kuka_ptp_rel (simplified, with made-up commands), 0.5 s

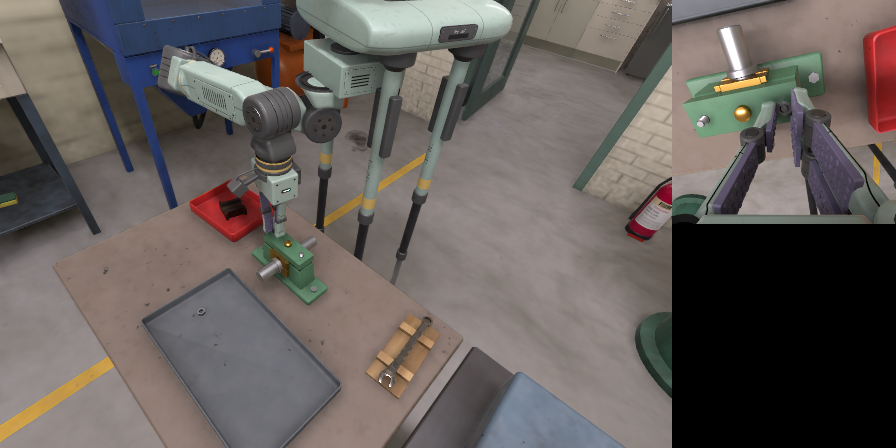R joints 12 113 -73 111 -62 97 101, 493 319 113, 0 0 -100, 8 -100 0, 12. Torso joints 613. Base. Camera 688 808 620, -42 -60 -69, -86 50 8

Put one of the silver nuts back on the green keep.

PTP_REL {A1 0.06, A2 2.03, A3 -1.50, A4 -0.77, A5 1.20, A6 -1.64, A7 43.28}
GRIP(7.8)
SET_torso({t1 -0.9})
